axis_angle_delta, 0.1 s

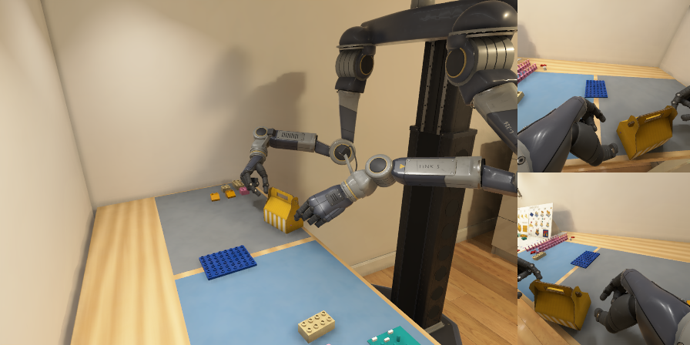R 457 -193 858, -13 66 -74, 98 21 1, 6, tips 15 32 123, 16 63 124, 7 43 70, -10 40 62, -21 39 56. L 413 21 857, 14 -66 -74, -98 -21 0, 28, tips 18 -17 125, 16 -77 126, 6 -44 74, -10 -40 66, -21 -39 59. Base. Camera 824 698 1263, -35 -88 -33, -92 39 -5

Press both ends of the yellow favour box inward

right position: -0.8 -2.0 3.5; rotation: -0.99 -0.14 0.00 3.5; gripper: 3.1; thumb: 0.0 -1.7 0.1; index: 0.0 1.6 0.1; middle: 0.0 0.0 0.2; ring: 0.0 0.0 0.1; little: 0.0 0.0 0.2
left position: -1.6 1.5 3.4; rotation: 0.96 0.27 0.00 4.1; gripper: 3.3; thumb: -0.3 0.3 0.0; index: 0.0 -0.3 0.0; middle: 0.0 0.1 0.0; ring: 0.0 0.0 0.0; little: 0.1 0.0 0.0
base: 0.0 0.0 0.0
